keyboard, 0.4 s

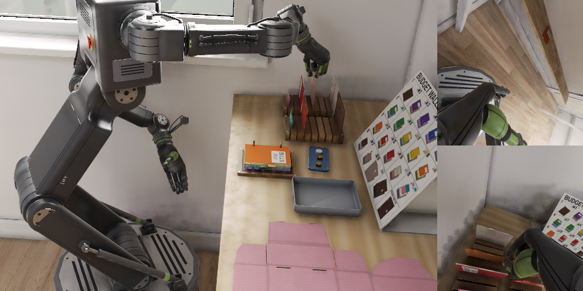R 335 679 1628, -1 97 23, 96 8 -28, 0, tips 15 37 124, 16 57 125, 7 44 74, -10 40 66, -21 39 60. L -112 1009 1491, 2 8 -100, -54 -84 -7, 96, tips 15 12 123, 21 -106 124, 4 -106 125, -13 -107 122, -28 -104 102. Base. Camera 1616, 2 51 86, 100 -3 0

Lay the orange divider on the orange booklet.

R> d16 f14 w35 k3 q7 l3
